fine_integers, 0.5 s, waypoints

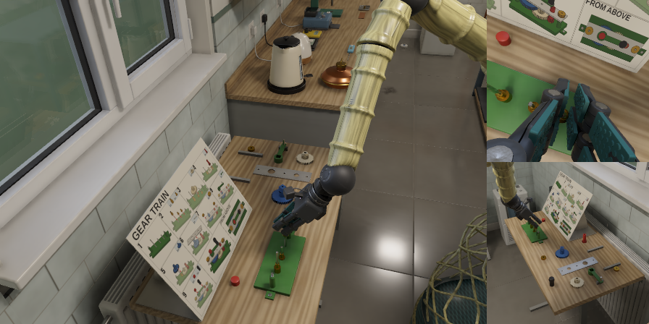R 820 80 98, 57 -13 -81, -22 -98 0, 10. Camera 874 882 924, 5 -80 -60, -100 -1 -6
81989,7958,9829,29142,-3264,9336,996

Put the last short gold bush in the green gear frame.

82025,7938,8754,29142,-3266,9347,18
